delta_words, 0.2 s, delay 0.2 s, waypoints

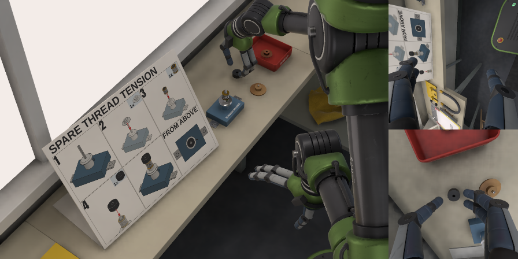R 95 1309 1346, 0 100 0, 69 0 -73, 38, tips 0 -28 145, 12 27 146, -12 27 147. L 157 1162 783, -43 82 38, 62 57 -54, 126, tips 0 75 145, 12 -74 147, -12 -74 147. Base. Camera 1349, -2 76 65, 100 2 0

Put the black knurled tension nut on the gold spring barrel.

R down 20 tipaway 0i500500500m500500500 L away 1 tipaway 0 B500500500
